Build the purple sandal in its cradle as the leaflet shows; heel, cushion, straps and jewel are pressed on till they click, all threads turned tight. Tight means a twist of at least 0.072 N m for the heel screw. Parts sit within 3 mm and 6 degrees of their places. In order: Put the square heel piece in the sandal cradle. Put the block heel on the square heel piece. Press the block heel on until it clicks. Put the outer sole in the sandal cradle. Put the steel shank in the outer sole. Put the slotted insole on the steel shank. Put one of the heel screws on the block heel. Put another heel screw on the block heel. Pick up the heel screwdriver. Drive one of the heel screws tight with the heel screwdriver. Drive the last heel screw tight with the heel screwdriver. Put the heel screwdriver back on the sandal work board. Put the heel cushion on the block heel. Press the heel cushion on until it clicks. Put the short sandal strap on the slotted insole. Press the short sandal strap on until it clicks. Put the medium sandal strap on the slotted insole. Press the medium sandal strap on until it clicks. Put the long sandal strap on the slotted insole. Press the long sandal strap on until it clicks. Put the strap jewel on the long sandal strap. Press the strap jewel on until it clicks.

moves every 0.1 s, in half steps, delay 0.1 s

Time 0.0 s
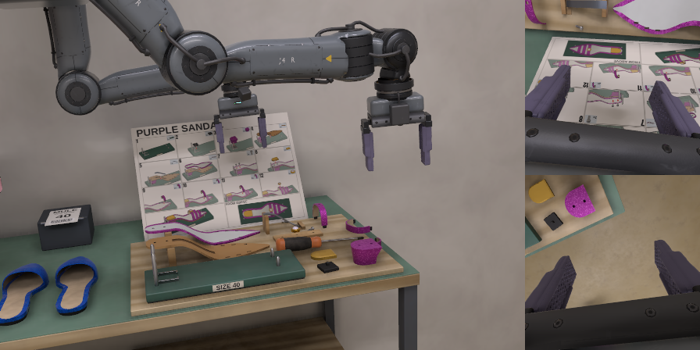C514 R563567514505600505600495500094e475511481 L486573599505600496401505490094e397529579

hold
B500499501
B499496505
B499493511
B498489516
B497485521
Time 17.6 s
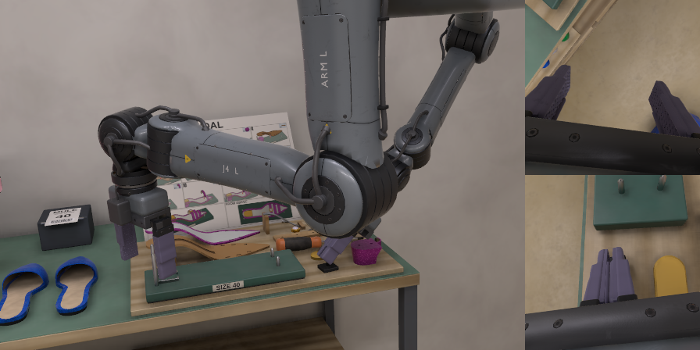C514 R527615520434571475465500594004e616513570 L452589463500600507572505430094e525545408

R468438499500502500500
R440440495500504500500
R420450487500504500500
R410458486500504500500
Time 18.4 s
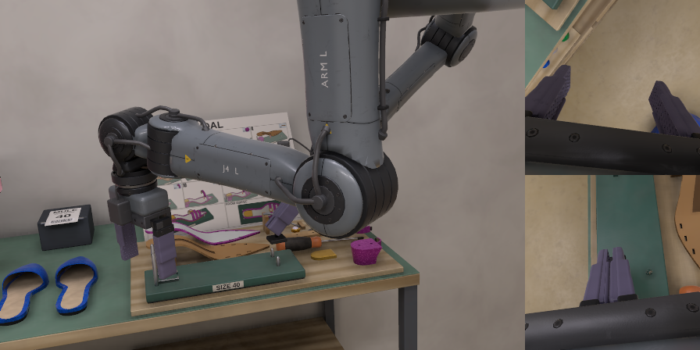C514 R499596516433571479470500595004e602514572 L452589464500600507572505430094e525545408

R403498488500506500500
R404504487500504500500
R405512489500504500500
R410524488500506500500
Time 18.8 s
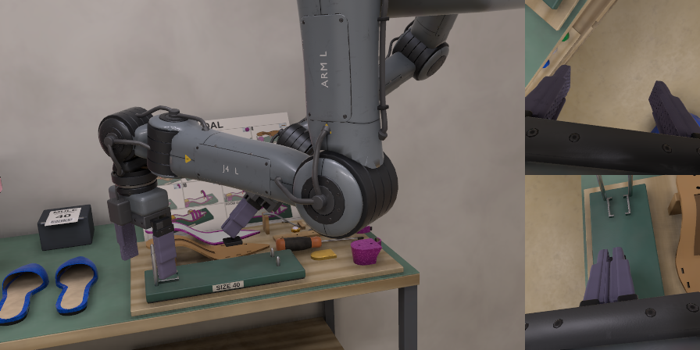C514 R477596514432571481474500596004e585519566 L452589463500600507572505430094e525545408

R423530490
R442532491502504499500
R467522497
R487510499
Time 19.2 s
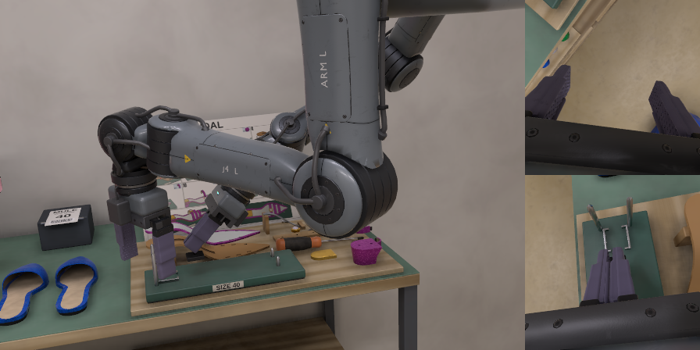C514 R460602511432571484477500597004e570523557 L452589463500600507572505430094e525545408

hold
hold
R498500501
R483502496
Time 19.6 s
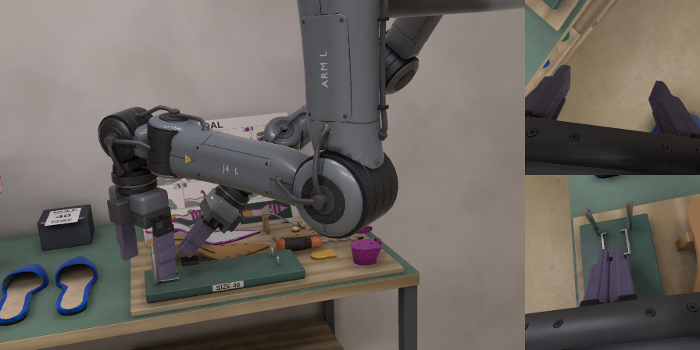C514 R458603511432572484477499597004e568523555 L452589463500600507572505430094e525545408

R465506494
R456506490
R458508493
R472514497
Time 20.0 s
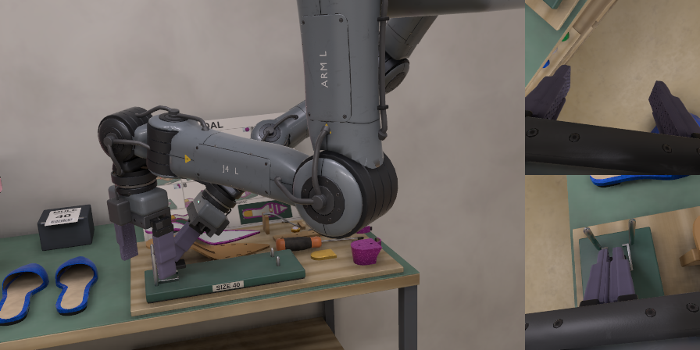C514 R450604510432571484477500597004e562524552 L452589463500600507572505430094e525545408

R486518497
R496512498
hold
hold
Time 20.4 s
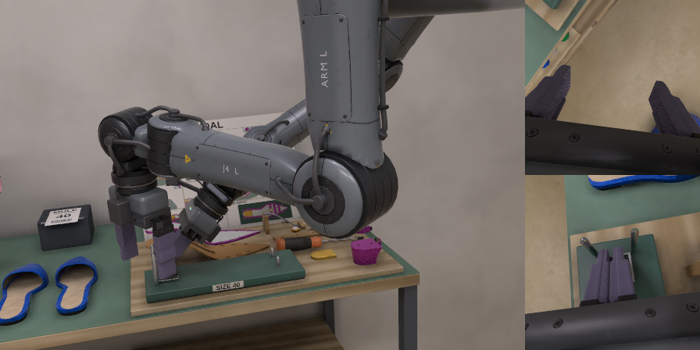C514 R447607509432571484477499597004e558524548 L452589463500600507572505430094e525545408

R501504502501500502500
R501508502504500502500
R500510500
R498510501
R500508500
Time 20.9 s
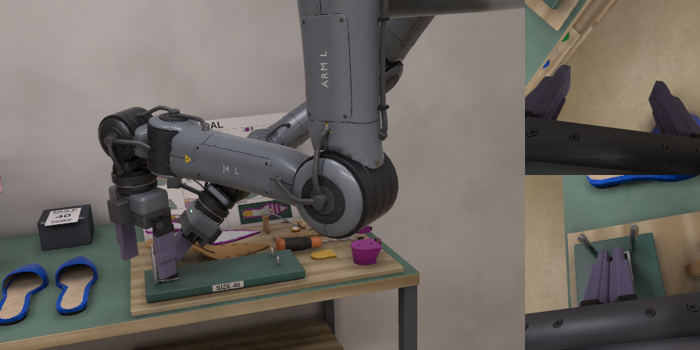C514 R448609509431571486477498597004e558524547 L452589463500600507572505430094e525545408

hold
R503504501
hold
hold
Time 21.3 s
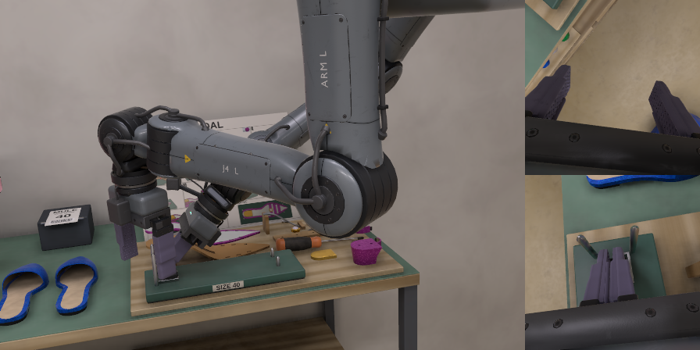C514 R447609509431571486477498597004e558525546 L452589463500600507572505430094e525545408

R503498501
R503494501
R501494502
R501498502
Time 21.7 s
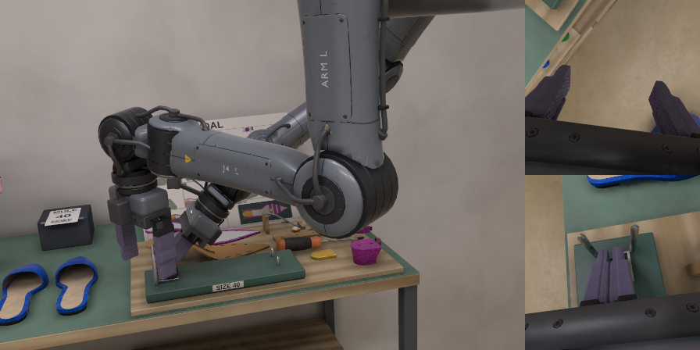C514 R448608509431571486477498597004e558524547 L452589463500600507572505430094e525545408

R500504500
R500510500
hold
hold
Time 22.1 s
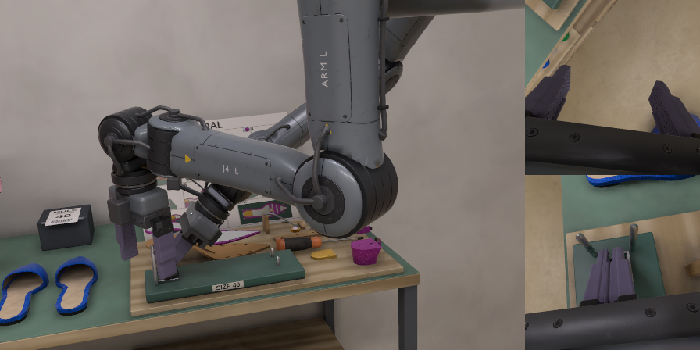C514 R447609510431571486477498597004e558524546 L452589463500600507572505430094e525545408

R502504499500500500511
hold
hold
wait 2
R500498500
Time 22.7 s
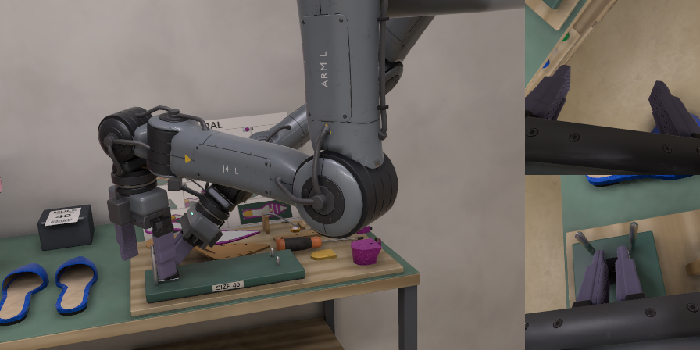C514 R448610510431571486477498597015e558525546 L452589463500600507572505430094e525545408

R503494501
R518474505
R534456509
R542454511
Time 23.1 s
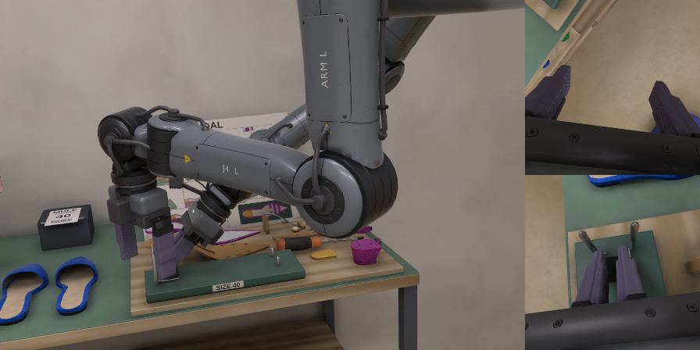C514 R449607510431571486477498597015e560524549 L452589463500600507572505430094e525545408

R541462509
R525478503
hold
R499500498
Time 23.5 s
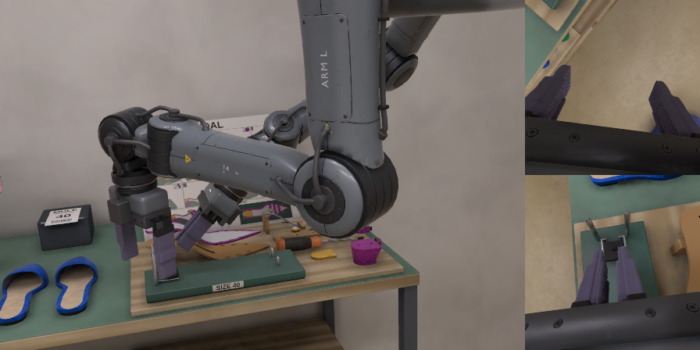C514 R458599512431571486477497597015e568522557 L452589464500600507572505430094e525545408

hold
R500504500
R494522499
R489542498497500499500
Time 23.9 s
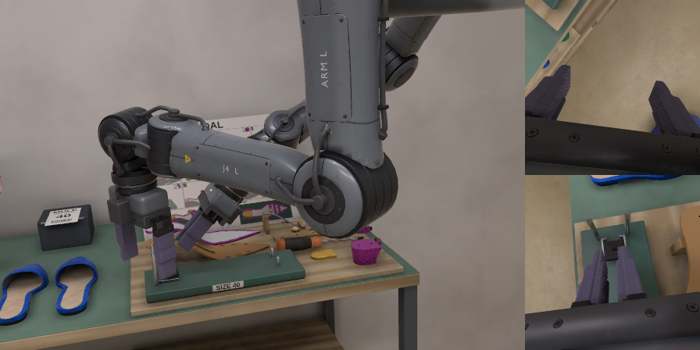C514 R458599512431571486477498597015e568522557 L452589463500600507572505430094e525545408

R486550500
R486544500497500499500
R489530498
R492516498
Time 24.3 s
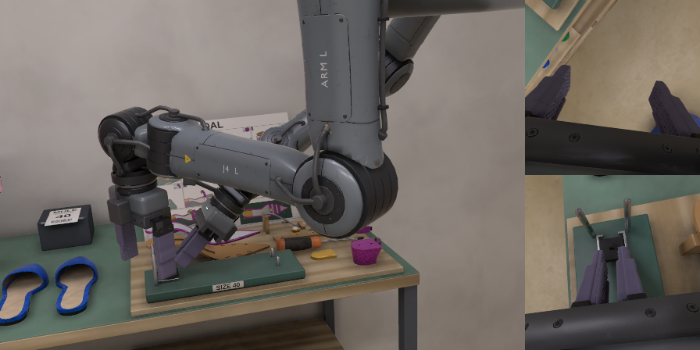C514 R455609511431571484477500597015e564525551 L452589463500600507572505430094e525545408

R492506498
R490500499
R490500499
R491500496
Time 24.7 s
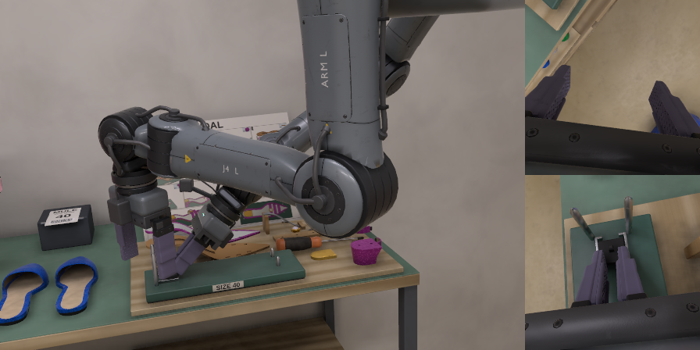C514 R453611511431571484477500597015e562525549 L452589463500600507572505430094e525545408

hold
hold
hold
hold
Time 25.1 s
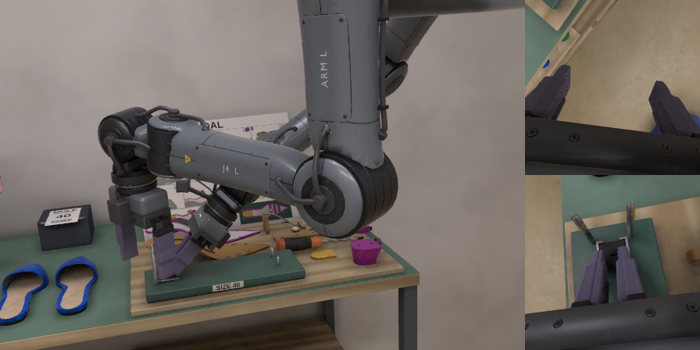C514 R452611511431571484477500597015e561525548 L452589463500600507572505430094e525545408

hold
R511480502500500500540
R522460505
R524458508
R520466506
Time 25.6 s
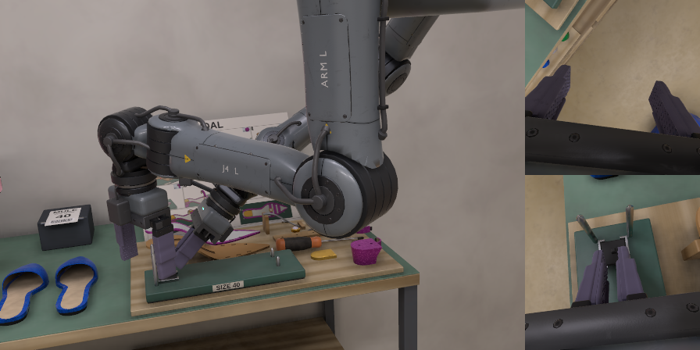C514 R454607511431571484477500597015e564524552 L452589463500600507572505430094e525545408

R510480501
hold
hold
hold
